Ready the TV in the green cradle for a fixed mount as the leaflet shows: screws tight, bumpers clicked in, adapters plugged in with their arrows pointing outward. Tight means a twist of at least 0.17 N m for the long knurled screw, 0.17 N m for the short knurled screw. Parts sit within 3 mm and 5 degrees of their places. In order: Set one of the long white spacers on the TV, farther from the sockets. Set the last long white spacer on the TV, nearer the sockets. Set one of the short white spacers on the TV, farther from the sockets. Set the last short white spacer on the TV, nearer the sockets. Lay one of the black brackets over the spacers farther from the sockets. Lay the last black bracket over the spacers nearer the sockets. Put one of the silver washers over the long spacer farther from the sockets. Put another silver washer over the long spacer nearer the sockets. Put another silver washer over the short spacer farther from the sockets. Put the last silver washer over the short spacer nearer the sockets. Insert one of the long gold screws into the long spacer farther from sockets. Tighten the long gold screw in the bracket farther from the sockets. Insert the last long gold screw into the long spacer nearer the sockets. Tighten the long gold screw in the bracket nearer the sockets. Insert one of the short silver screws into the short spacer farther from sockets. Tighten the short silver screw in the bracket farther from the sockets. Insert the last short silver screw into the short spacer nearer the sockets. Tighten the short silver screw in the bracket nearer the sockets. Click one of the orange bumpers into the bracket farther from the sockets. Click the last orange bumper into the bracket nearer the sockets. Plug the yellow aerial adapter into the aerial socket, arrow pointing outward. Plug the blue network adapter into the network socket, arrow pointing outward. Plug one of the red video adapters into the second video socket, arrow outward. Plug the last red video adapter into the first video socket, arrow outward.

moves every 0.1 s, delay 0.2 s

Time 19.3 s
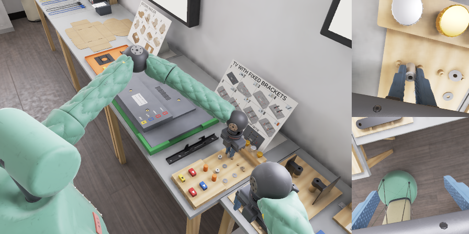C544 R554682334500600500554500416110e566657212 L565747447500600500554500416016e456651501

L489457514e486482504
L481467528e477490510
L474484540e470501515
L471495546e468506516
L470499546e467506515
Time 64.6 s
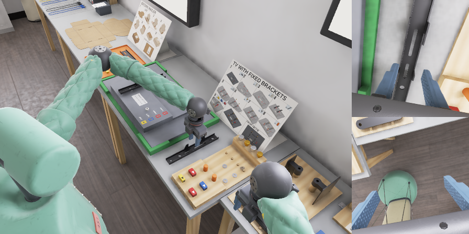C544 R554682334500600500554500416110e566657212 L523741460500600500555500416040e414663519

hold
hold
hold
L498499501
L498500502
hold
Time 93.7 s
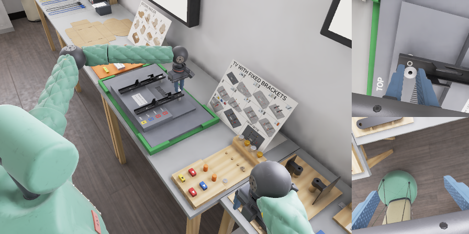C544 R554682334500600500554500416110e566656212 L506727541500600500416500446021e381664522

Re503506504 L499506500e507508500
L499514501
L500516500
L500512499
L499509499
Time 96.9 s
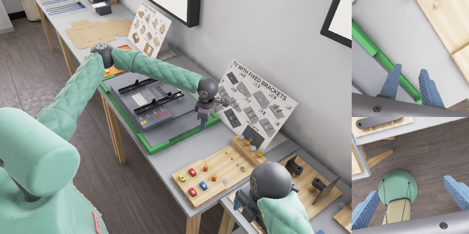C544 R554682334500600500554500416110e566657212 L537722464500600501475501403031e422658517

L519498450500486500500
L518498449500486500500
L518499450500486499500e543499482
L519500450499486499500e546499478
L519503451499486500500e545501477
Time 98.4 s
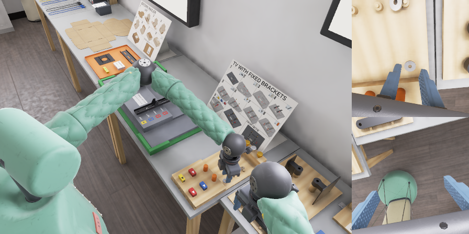C544 R554682334500600500554500416110e566657213 L556746414500600500522500403031e465666498

hold
hold
L498498501
L497499502
L498499501
hold
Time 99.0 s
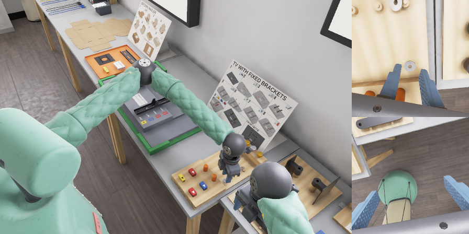C544 R554682334500600500554500416110e567657213 L556745414500600500522500403031e465666498

L499498500
hold
L498503500
L498512500
L499515500
L499511500
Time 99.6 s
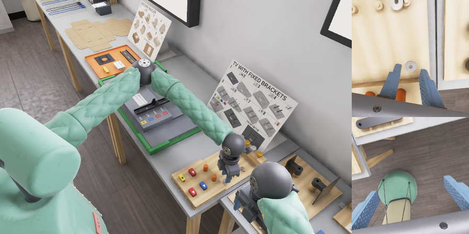C544 R554682334500600500554500416110e567657213 L556747414500600500522500403031e464667498

L499506500
L498502500
hold
L498500500500500500485
hold
hold
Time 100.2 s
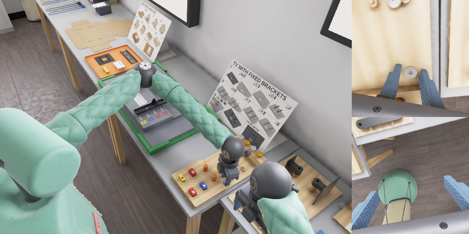C544 R554682334500600500554500416110e567657213 L556752414500600500523500403031e465670498

hold
hold
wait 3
L499488500e504494497
L499474500e501487499
L498459500e500482499
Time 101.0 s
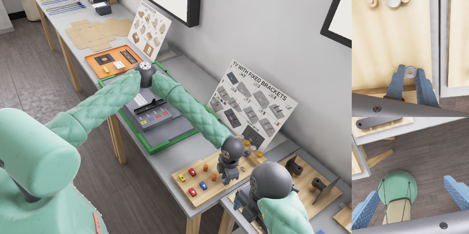C544 R554682334500600500554500416110e567657213 L556751414500600500523500403020e465669498

L497450502e496478501
L491447509500502500500e489477505
L483455517500504500500e482482509
L475467529500507500500e469488517
L468484537500510500500e461498521
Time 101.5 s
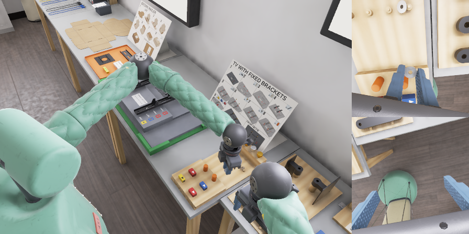C544 R554682334500600500554500416110e567657213 L553728417500600500520500402020e458656501

L464493542500511500500e455504523
L464497541500510500500e456506520
L463499542500510501500e453505519
L463499542500511501500
L464499541500511500500
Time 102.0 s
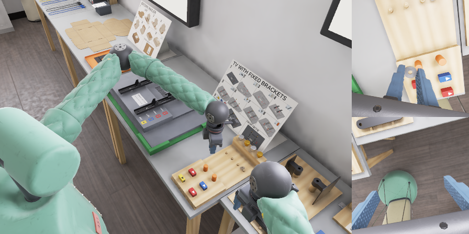C544 R554682334500600500554500416110e566657213 L538722435501600500505500400020e438655511

L464499541500510500500
L463499542500510500500e451506510
L464499542500510500500e453505507
L464499541501510500500e454507505
L463499542501510501500e452508504
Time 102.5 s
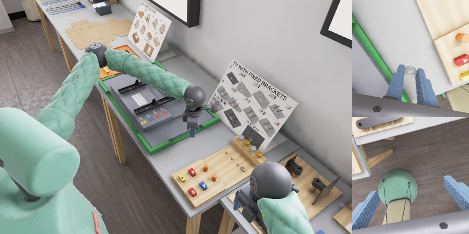C544 R554682334500600500554500416110e566657212 L519722458501600500484500401020e408658520

L464499541500510501500e456506501
L464499542500511500500e455506499
L464499542500511500500e454508498
L464499541500510500500e457508496
L464499541501510500500e461506494
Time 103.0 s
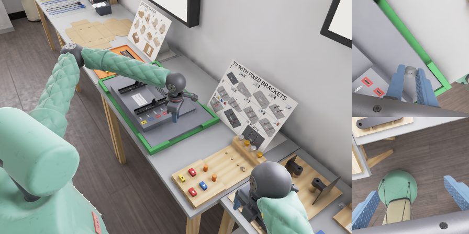C544 R554682334500600500554500416110e566657212 L498722484500600500463500407020e374662521

L465498541501510500500
L464498542500510500500
L464499541500510500500
L465499540501510500500
L465498540501510501500e471503491
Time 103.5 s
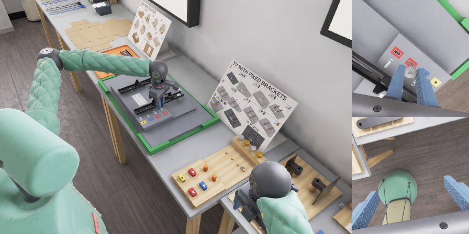C544 R554682334500600500554500416110e566658213 L481722505501600499448500415020e354666518

L464499540501511501500
L465498540500510500500
L465498540500510500500
L465498540501510500500
L465499540501510500500
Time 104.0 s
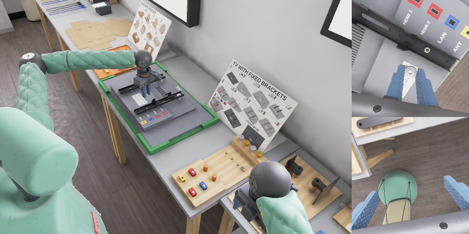C544 R554682334500600500554500416110e566657212 L462722528500600500432500427020e336669512

L464498541501511500500
L467499538501510500500
L470502534500509500500
L479509523500506500500
L490513510501503501500
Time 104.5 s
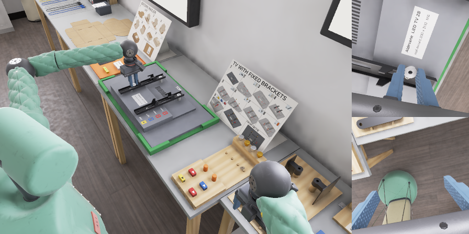C544 R554682334500600500554500416110e566657212 L441723552501600500418500443020e323672506

L497508502
L500502499
hold
hold
hold
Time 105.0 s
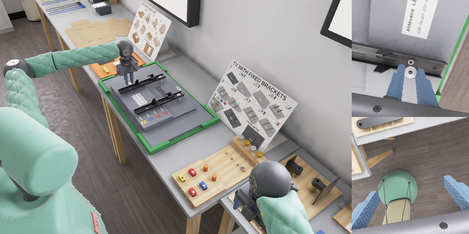C544 R554682334500600500554500416110e566657212 L437727557500600500416500446020e322673505

hold
L500497498
L501497497
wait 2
L500498498
hold
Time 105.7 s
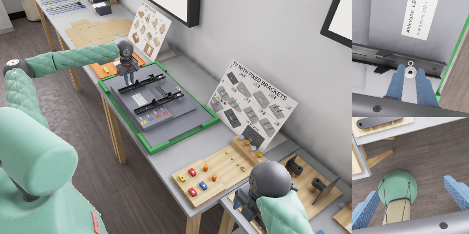C544 R554682334500600500554500416110e566657212 L437727557500600500416500446020e322673505

L500500498
L500507498
L500513498
L500513499
L499511499
L499507499
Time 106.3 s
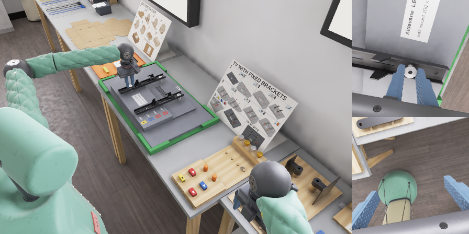C544 R554682334500600500554500416110e566657212 L438732556500600500416500446020e322673505

L500503499
L500500498
L500499498500500499511
L499498499
hold
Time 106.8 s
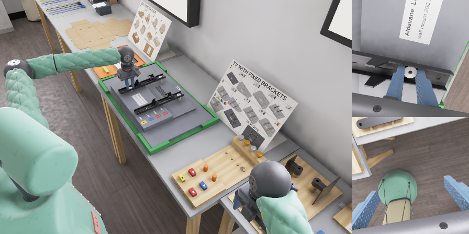C544 R554682334500600500554500416110e566657212 L438735556500600500416500446020e322673505

hold
hold
hold
L500486498
L502474497
L511469490
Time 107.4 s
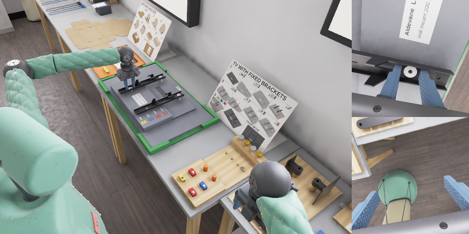C544 R554682334500600500554500416110e566657212 L437735556501600500416500446031e321673505

L521469480
L532480471
Re502501504 L538491466e529492514
L540498465500501501500
L542497463
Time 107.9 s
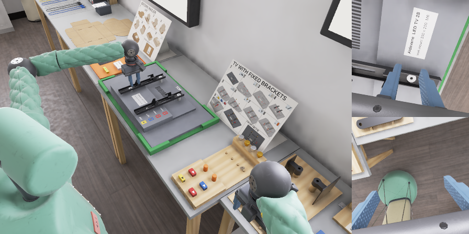C544 R554682334500600500554500416110e566657212 L450722546500600500416500446031e329671509

L543499462
L540498464
L539498464
L539498464500501499500e539492512
L541498464e543491512
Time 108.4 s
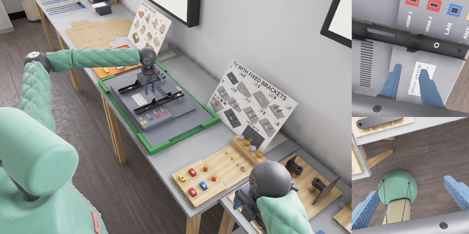C544 R554682334500600500554500416110e567657213 L470722528500600500415500447031e342668514

L541497464e545491511
L540498464499500500500
L540499465498500499500
L541498463497501498500
L540498463497501498500
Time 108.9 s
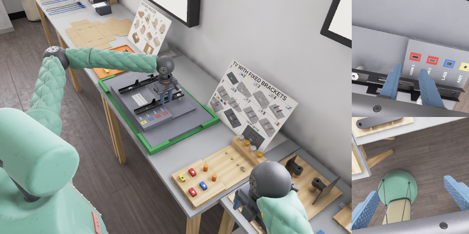C544 R554682334500600500554500416110e567658213 L492722509500600499415500448031e363664520

L541498463497501498500e547495504
L540498464497500497500e549495501
L540498464497500497500e548498500
L540499464496500498500e548502499
L541498464496501497500e549500497
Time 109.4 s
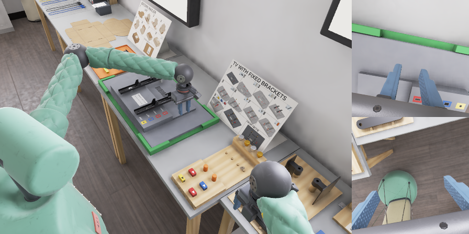C544 R554682334500600500554500416110e566658212 L517722487504600493414500449031e392662522

L540499464497501497500e549501495
L539498465497500498500e550502493
L540498464497500498500e548502492
L540498464496500497500e547501490
L540498465496501497500
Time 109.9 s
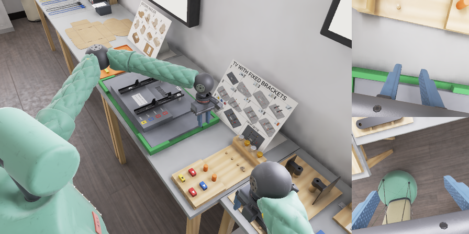C544 R554682334500600500554500416110e566657212 L537722469507599488414500449031e411661519

L539498466497501497500
L539499465497500498500
L538501465497500498500e546505483
L538506464496501497500e545508482
L533516468496500497500e540517483
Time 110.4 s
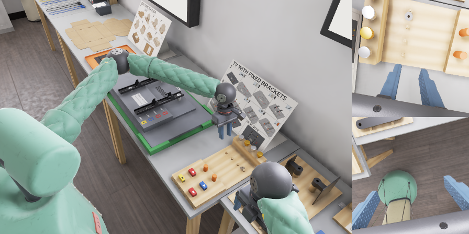C544 R554682334500600500554500416110e566657212 L561722448511597481413500450031e440662511

L528528471496500497500e533522485
L519537477496500497500e525527488
L512538484496500497500e517528491
L506532489
L502521493499500498500
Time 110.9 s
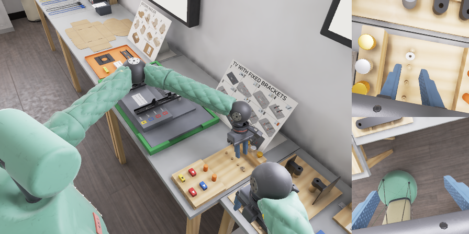C544 R554682334500600500554500416110e567657213 L575736434514596474413500450031e453669505

L500511496
hold
hold
hold
hold
hold
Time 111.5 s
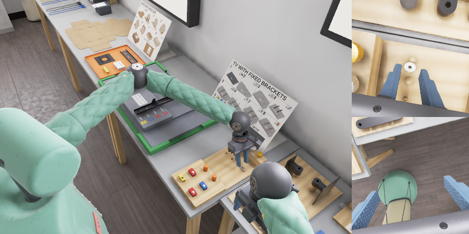C544 R554682334500600500554500416110e566657212 L576744431516595472413501450031e455676504

L498499502
hold
hold
hold
L499507498
L500514496499500500500
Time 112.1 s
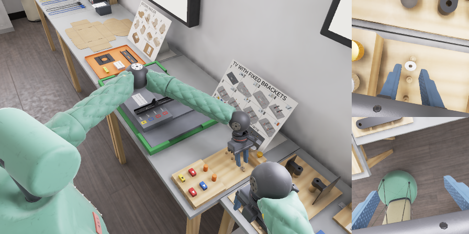C544 R554682334500600500554500416110e566657212 L576744432516595472413501450031e455676504

L501514496
L501508497
hold
L499500500
L499499500500500500486
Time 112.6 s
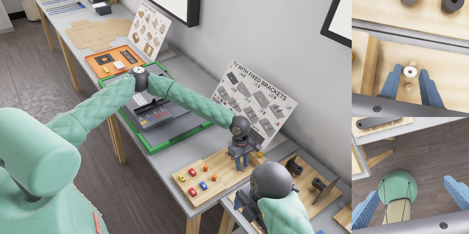C544 R554682334500600500554500416110e567657213 L577750430516595472413500450031e456680503

hold
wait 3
L498498500500500500495
hold
hold
hold
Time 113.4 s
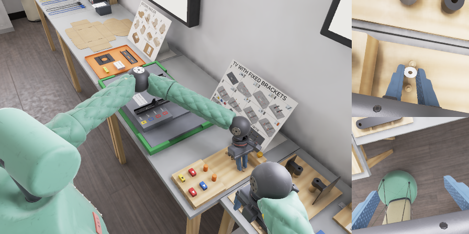C544 R554682334500600500554500416110e567657213 L577750430516595472413500450021e456680503

L497488504
L495475507e497490502
L493462511e494483504
L490455514e492481506
L484454518e485484508
L479456521e479482510
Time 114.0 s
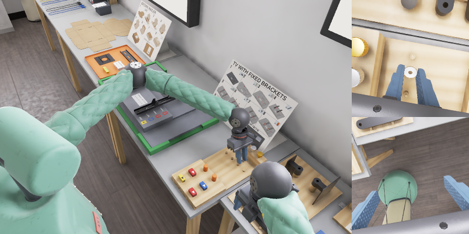C544 R554682334500600500554500416110e566657212 L574737434516595472413500450021e452672506

L469467527503499502500
L461480530505499504500
L457489531506499504500
L455497531506499504500e466493512
L454499531506499504500e465494511
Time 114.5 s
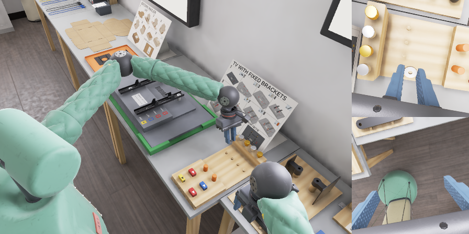C544 R554682334500600500554500416110e567657213 L560722447514596477414500449021e439665512

L454499531505499503500e463496510
L454500531505499504500
L455499531506499504500
L454499532506499504500
L454499531505500504500e463500505
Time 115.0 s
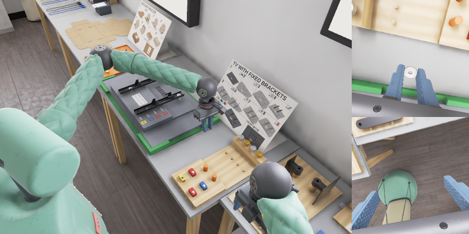C544 R554682334500600500554500416110e566657212 L536722464508599487415500448021e416661518

L454499531505500504500e461499504
L455499531506499503500e463500502
L454499531505499503500e460502501
L455499530503499503500e458504500
L456499530e458505498
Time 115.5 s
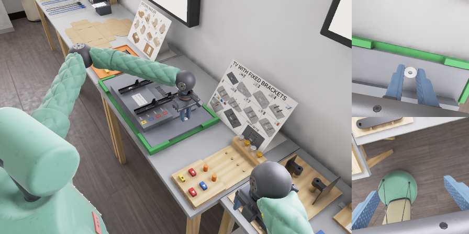C544 R554682334500600500554500416110e566657212 L511722482502600498416501446021e392661521

L456499529
L455499528
L456499528501500500500
L457499529
L456499529
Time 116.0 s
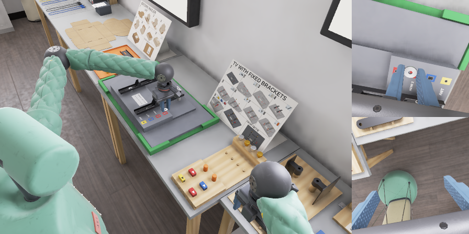C544 R554682334500600500554500416110e566657212 L485722500500600500416500446021e359665519

L458500527
L462502524
L476508515
L488513507
L496510502
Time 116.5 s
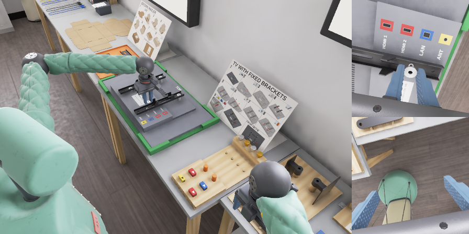C544 R554682334500600500554500416110e566657212 L465723513500600500416500446021e340669513

hold
hold
hold
hold
hold
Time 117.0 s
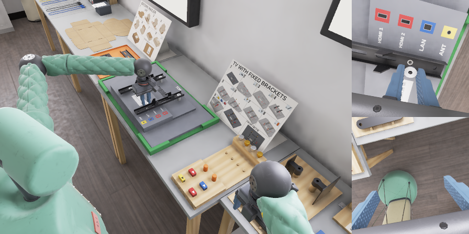C544 R554682334500600500554500416110e567657213 L464727515500600500416500446021e337670512

L501498498
L501498497
hold
L500498498
hold
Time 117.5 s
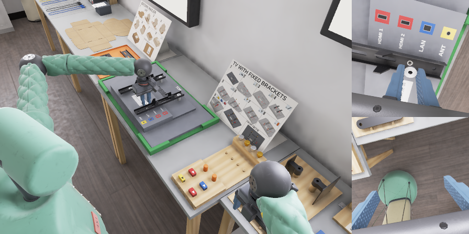C544 R554682334500600500554500416110e567657213 L464727514500600500416500446021e337670512

hold
L500505499
L500512500e507499502
L500515500e508498502
L500513499
L500508498
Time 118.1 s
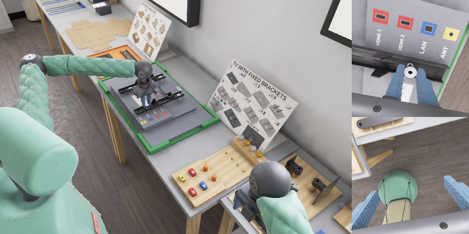C544 R554682334500600500554500416110e567657213 L464731515500600500416500446021e338670513

L500504499
L499501499
L499499499500500500510
hold
hold
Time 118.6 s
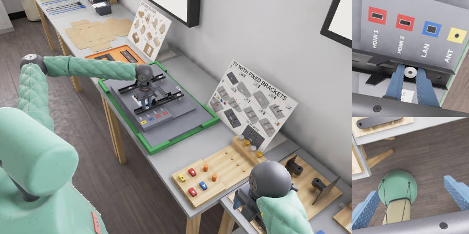C544 R554682334500600500554500416110e567657213 L464735515500600500416500446021e338670513

hold
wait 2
L500487498
L502475497
L513468492500498500500
L526469486500495500500
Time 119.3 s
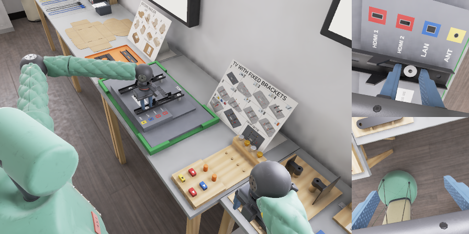C544 R554682334500600500554500416110e567657213 L464732514500600500416500446031e338670513

L538479481500493500500
L545491477500493500500e552489515
L547498476500493500500e554490514
L547499476500492500500e557490511
L546499475500492500500
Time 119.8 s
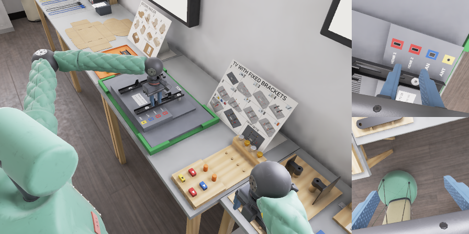C544 R554682334500600500554500416110e567657213 L480722507500600500421500439031e354666518

L548497475500492500503
L548496476500492499500
L547499476500492499500
L546499476500492499500e558494499
L548499475500492500500e559493497
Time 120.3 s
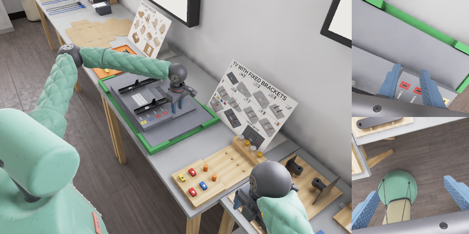C544 R554682334500600500554500416110e567658213 L506722494500600500431500427034e383661521

L547498476500492500500e559495494
L547499476500492499500e556497492
L547498476500492499500
L547498476500492499500
L547498476500492500500
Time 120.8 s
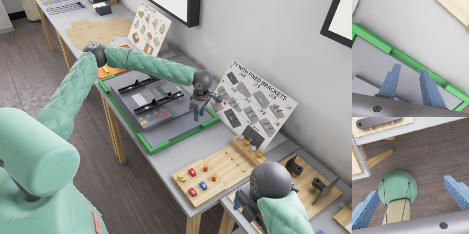C544 R554682334500600500554500416110e566657212 L532722481500600500443499418034e412658519

L546499477501492500500e556501482
L546499477501492499500e554499480
L546498477500492499500e552499478
L547498476500492499500
L546500477500493499500
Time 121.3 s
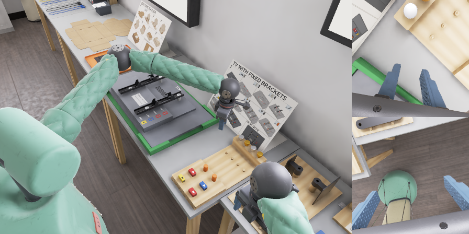C544 R554682334500600500554500416110e566657212 L561722466500600500458500409034e445656508

L542506479500493499500
L535513483500493499500e541511476
L522518489e530512482
L508517496
L500510501
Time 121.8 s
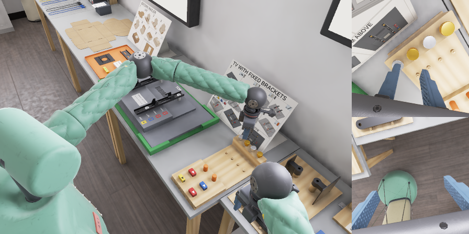C544 R554682334500600500554500416110e567657213 L582725455500600500469500405034e463658498

hold
L498499500500500500500
hold
hold
hold
